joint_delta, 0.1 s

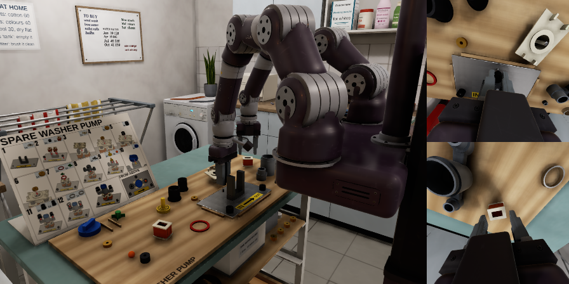R joints 12 48 21 82 0 29 -141, 497 -278 75, 1 0 -100, 77 63 1, 50. L joints -29 35 42 77 -1 25 29, 415 -5 64, 0 0 -100, 0 -100 0, 17. Torso joints 825. Base. Camera -159 744 482, 61 -74 -29, -77 -63 -1

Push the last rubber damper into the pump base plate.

R501500500501501500499512 L501507501496500497499483 B500500500
